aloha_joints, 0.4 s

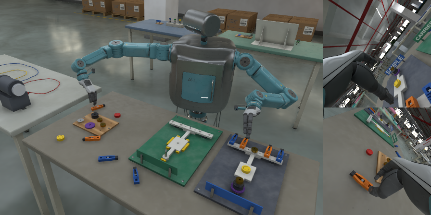R joints 104 87 -103 68 130 -74 -82, 426 -565 51, 0 -1 -100, 57 82 -1, 13, tips 16 27 123, 16 66 124, 6 43 73. L joints 27 57 -22 130 1 -51 48, 571 290 131, 70 8 -71, -71 19 -68, 96, tips 15 12 123, 21 -106 124, 4 -106 125. Torso joints 241. Base. Camera 1479 175 748, -82 -25 -51, -30 95 2
[0.464, 1.003, -0.388, 2.273, 0.011, -0.889, 0.844, 1.00, 0.015, 0.012, 0.123, 0.021, -0.106, 0.124, 0.004, -0.106, 0.125, 1.822, 1.525, -1.794, 1.194, 2.273, -1.291, -1.437, 0.13, 0.016, 0.027, 0.123, 0.016, 0.066, 0.124, 0.006, 0.043, 0.073, 0.241, 0.000, 0.000, 0.000]

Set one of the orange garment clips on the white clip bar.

[0.464, 1.003, -0.388, 2.273, 0.011, -0.889, 0.845, 1.00, 0.015, 0.012, 0.123, 0.021, -0.106, 0.124, 0.004, -0.106, 0.125, 1.752, 1.503, -1.822, 1.168, 2.339, -1.224, -1.508, 0.20, 0.015, 0.023, 0.124, 0.015, 0.071, 0.125, 0.006, 0.043, 0.075, 0.241, 0.000, 0.000, 0.000]
